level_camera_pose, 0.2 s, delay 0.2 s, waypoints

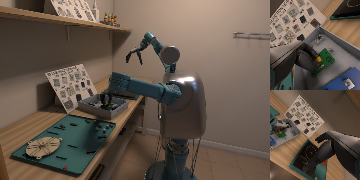R 7 200 1270, 0 100 0, -96 0 27, 96, tips 15 -12 123, 21 106 124, 4 106 125. L -181 484 1078, 0 100 1, 88 0 -47, 13, tips 15 -32 124, 23 -60 125, 7 -60 125. Base. Camera 529, 2 32 95, 100 -6 0
R502550567500600500404500527096t500500500i500500500m500500500 L455621520500600501588500453013t500500500i500500500m500500500 B500500500

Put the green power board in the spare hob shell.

L454622519500600501588500453000t501488496i499507498m500506497
